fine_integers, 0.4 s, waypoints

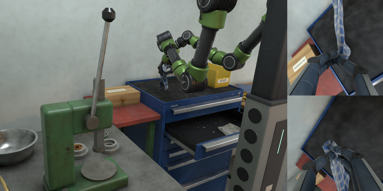R 700 -32 1100, 21 13 -97, -65 -72 -24, 0, tips 0 -9 145, 12 5 147, -12 3 147. L 547 107 1100, 53 -6 -85, -63 -70 -34, 0, tips 0 8 145, 12 -2 147, -12 -4 146. Base. Camera -721 1038 1489, 80 -50 -33, -52 -85 6
70000,-3196,110002,-27329,10645,-2267,0,0,-851,14485,1151,460,14692,-1152,293,14689,54698,10706,109976,-26426,11362,-7960,0,0,789,14506,1151,-233,14669,-1152,-421,14633,0,0,0

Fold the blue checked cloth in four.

69420,-3975,108702,-27155,10479,-2071,0,0,1717,12997,1152,-1690,13529,-1151,-1768,13553,54018,9925,108776,-26349,11304,-7434,0,0,-1875,12920,1151,1847,13483,-1152,1656,13527,13,-14,0
